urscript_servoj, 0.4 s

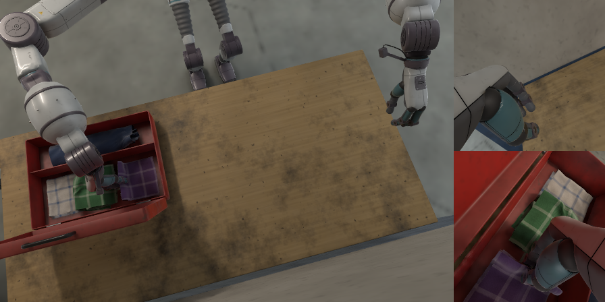R joints 142 63 -113 81 93 -85 110, 796 -520 836, 3 51 -86, -5 -86 -52, 0, tips 21 42 155, 30 61 155, 5 62 155. L joints 134 63 -88 86 81 -55 29, 907 424 993, 14 -14 -98, -99 1 -14, 22, tips 22 -37 153, 30 -80 154, 6 -79 154. Torso joints 276. Base. Camera 1165 -187 2020, -29 6 -96, 30 95 -4
servoj([2.4804, 1.0956, -1.9677, 1.4139, 1.6194, -1.4772, 1.9187]) # right
rq_move(255) # right
set_thumb([0.021, 0.042, 0.155]) # right
set_index([0.030, 0.061, 0.155]) # right
set_middle([0.005, 0.062, 0.155]) # right
servoj([2.3442, 1.0922, -1.5385, 1.5016, 1.4062, -0.9597, 0.4985]) # left
rq_move(207) # left
set_thumb([0.022, -0.037, 0.153]) # left
set_index([0.030, -0.080, 0.154]) # left
set_middle([0.006, -0.079, 0.154]) # left
set_torso([0.276])
set_base([0.000, 0.000, 0.0000])

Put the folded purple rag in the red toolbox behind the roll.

rq_move(234) # right
set_thumb([0.022, 0.039, 0.153]) # right
set_index([0.030, 0.077, 0.155]) # right
set_middle([0.006, 0.077, 0.155]) # right
rq_move(208) # left
set_thumb([0.022, -0.036, 0.153]) # left
set_index([0.030, -0.079, 0.154]) # left
set_middle([0.006, -0.080, 0.154]) # left
